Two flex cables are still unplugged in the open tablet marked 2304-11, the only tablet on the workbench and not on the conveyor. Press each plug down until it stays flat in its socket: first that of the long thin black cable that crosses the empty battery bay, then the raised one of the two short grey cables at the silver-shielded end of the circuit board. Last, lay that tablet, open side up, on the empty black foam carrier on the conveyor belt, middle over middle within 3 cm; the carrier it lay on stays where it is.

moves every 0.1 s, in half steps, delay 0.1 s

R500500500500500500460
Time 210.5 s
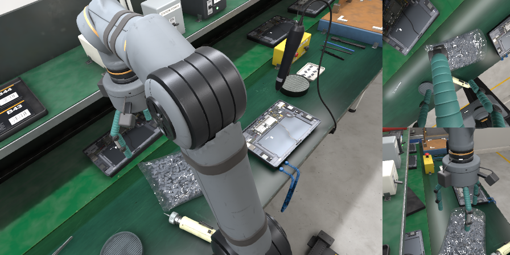C548 R459619347499600500572500570128e494548300

R514504509502508500460
R539510521502518500460
R559516531502528502460
R570518537503534503460
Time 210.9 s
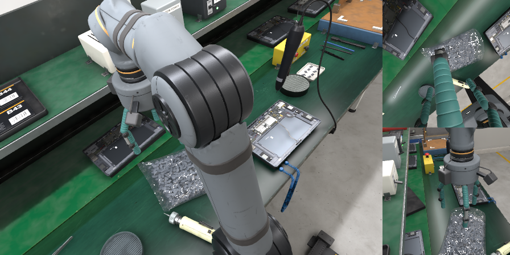C548 R466621351499600502580500560108e498547300

R574520538505536503460
R573520540505536503460
R573520540506536501460
R574520538506536501460
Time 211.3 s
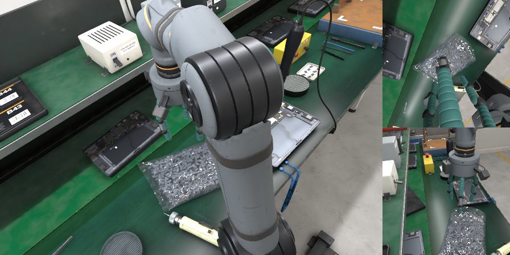C548 R482626360498600506593500536071e505546301

R574520536504536501460
R574522536504536501467
R574524538506536501500
R572522536506536501500
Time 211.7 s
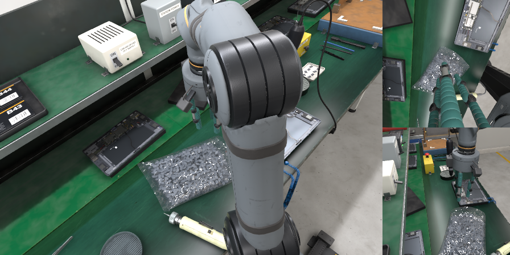C548 R499631369498600510600501508035e511547304

R574524536506536501500
R578526537505536503500
R582528538505536503500
R584528538506536501500
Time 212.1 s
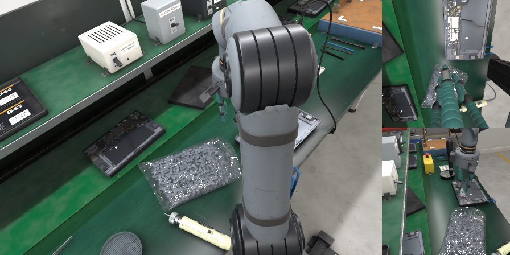C548 R516637377499599513598504480029e517548310

R583530540506536501500
R585532541506536501500
R586532539506536501500
R584532536506536501500
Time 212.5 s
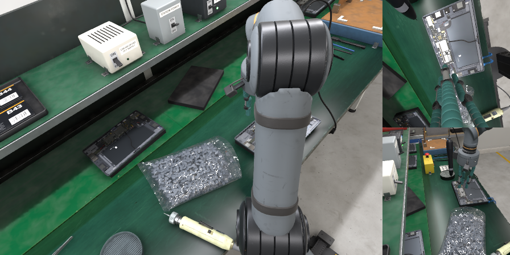C548 R535644385502599517588506454029e525551318

R582534536506536501500
R582534538506536501500
R571530532506532501500
R555522522504524501500
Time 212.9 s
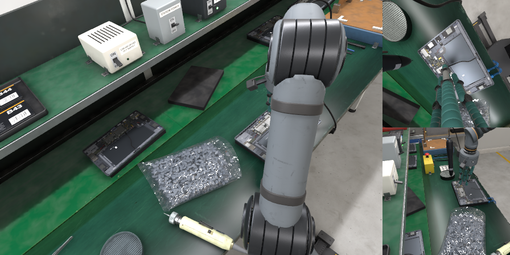C548 R553651393505598519573509432029e534556327

R534512515504516499500
R515506507
hold
R500500500
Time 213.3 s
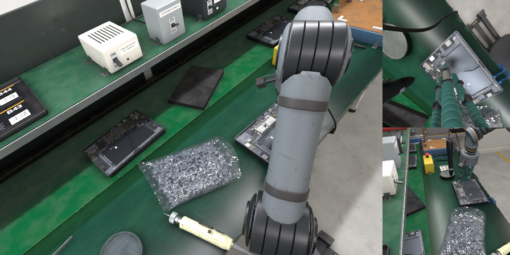C548 R558653395506598520568510427029e536558329

R500500502500500500500
hold
hold
R491506504
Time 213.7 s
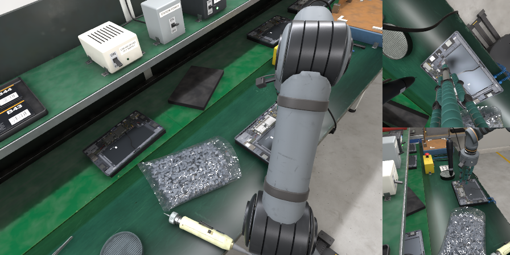C548 R558653395506598520568510427029e536558329

R477514511
R472518515500502500500
R479516510
R491516504
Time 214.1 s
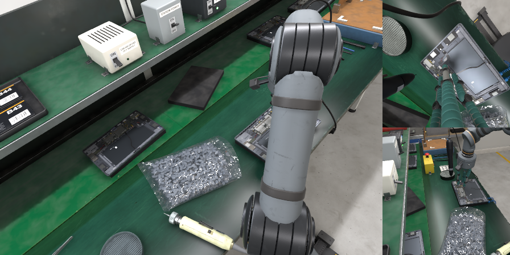C548 R553657397507598519567510426029e534560331

R498516502
R498514502
R498512500
R500510500
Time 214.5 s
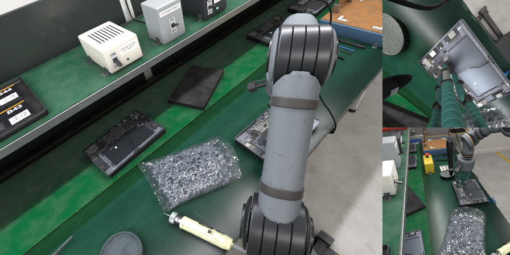C548 R553659398507598520567510426029e534561332

R500510500
hold
hold
R494486499
R484466497
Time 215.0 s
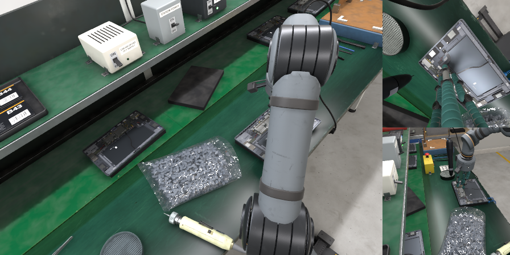C548 R552659397506598519567510426029e534560332

R458466487
R433484478
R431496479
R442500484
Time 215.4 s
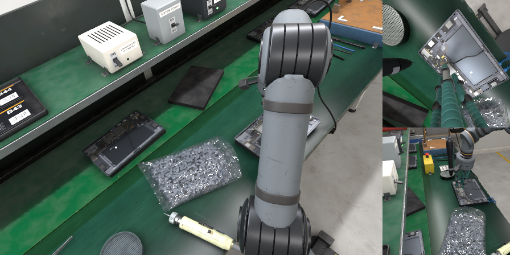C548 R541654394506598520567511427029e526557326

R468500489
R487500495
hold
hold
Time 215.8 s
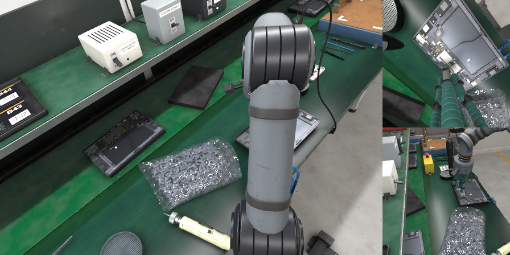C548 R535654392507598520567510426029e523556325

hold
R485510493
R475518484
R478522487
